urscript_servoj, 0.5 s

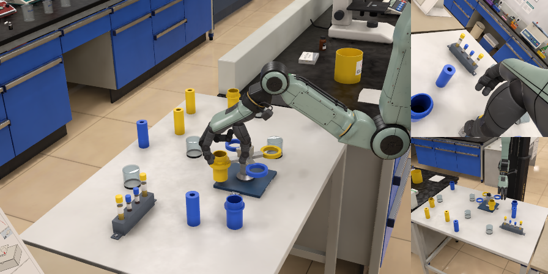R joints -44 0 125 -3 -88 3, 409 329 985, 1 0 -100, 77 64 1, 66, tips 19 13 148, 31 98 150, 8 98 150, -13 48 79. Torso joints 741. Base. Camera -585 1250 1755, 68 -58 -46, -66 -75 -3
servoj([-0.7678, 0.0026, 2.1825, -0.0512, -1.5351, 0.0574])
rq_move(108)
set_thumb([0.019, 0.013, 0.148])
set_index([0.031, 0.098, 0.150])
set_middle([0.008, 0.098, 0.150])
set_ring([-0.013, 0.048, 0.079])
set_torso([0.741])
set_base([0.000, 0.000, 0.0000])

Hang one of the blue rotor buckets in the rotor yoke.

servoj([-0.9786, -0.0582, 2.1605, -0.0694, -1.4574, 0.1045])
set_thumb([0.020, 0.014, 0.148])
set_ring([-0.013, 0.048, 0.080])
set_base([0.000, 0.000, 0.0003])
